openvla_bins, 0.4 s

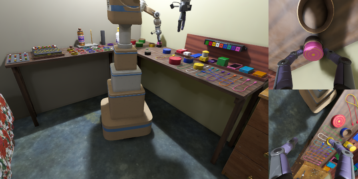R 298 -390 938, -2 87 49, 45 -43 78, 89, tips 0 -53 146, 0 53 146. L 300 -559 1753, 19 86 48, -3 -49 87, 57, tips 0 37 146, 0 -37 147. Base. Camera 1142, 3 -87 -49

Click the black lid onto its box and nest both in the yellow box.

128 128 128 128 128 128 181 128 128 128 128 128 128 127 112 116 128 126 127 155 128 132 128 128 125 128 128 128 128
